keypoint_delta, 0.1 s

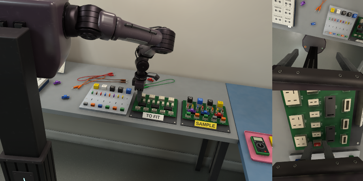R 67 796 1226, 0 100 0, -18 0 -98, 29. L -309 410 1141, 0 100 0, 100 0 -5, 110. Base. Camera 824, 3 52 85, 100 -6 0

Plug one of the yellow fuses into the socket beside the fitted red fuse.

R499491501 L500500500 B500500500
